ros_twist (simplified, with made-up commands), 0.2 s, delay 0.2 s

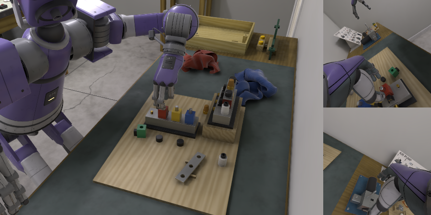R 416 -375 248, 0 0 -100, 100 0 0, 96, tips 15 -12 123, 21 106 124, 4 106 125, -13 107 122. L 400 125 109, 2 0 -100, -27 96 -1, 36, tips 15 -21 124, 24 -72 126, 7 -73 126, -10 -41 60. Base. Camera 790 -486 603, -44 68 -58, 84 55 0

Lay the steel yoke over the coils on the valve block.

right_twist: {linear: {x: 0.000, y: 0.000, z: 0.000}, angular: {x: 0.00, y: 0.00, z: 0.00}}
right_gripper: {position: 0.096}
right_thumb: {thumb_x: 0.000, thumb_y: 0.000, thumb_z: 0.000}
right_index: {index_x: 0.000, index_y: 0.000, index_z: 0.000}
right_middle: {middle_x: 0.000, middle_y: 0.000, middle_z: 0.000}
right_ring: {ring_x: 0.000, ring_y: 0.000, ring_z: 0.000}
left_twist: {linear: {x: 0.090, y: -0.059, z: -0.014}, angular: {x: -0.01, y: -0.01, z: 0.71}}
left_gripper: {position: 0.037}
left_thumb: {thumb_x: 0.000, thumb_y: 0.000, thumb_z: 0.000}
left_index: {index_x: 0.000, index_y: 0.000, index_z: 0.000}
left_middle: {middle_x: -0.005, middle_y: 0.000, middle_z: 0.000}
left_ring: {ring_x: 0.000, ring_y: 0.000, ring_z: 0.000}
cmd_vel: {linear: {x: 0.000, y: 0.000}, angular: {z: 0.00}}
